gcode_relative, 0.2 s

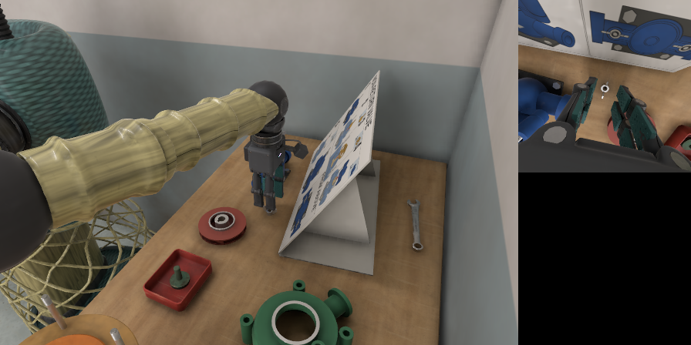R 659 -47 58, 0 1 -100, -20 -98 -1, 36. Camera 798 -665 569, -20 79 -58, 97 22 -4

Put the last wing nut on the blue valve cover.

G91 G1 X0.8 Y0.4 Z-8.5
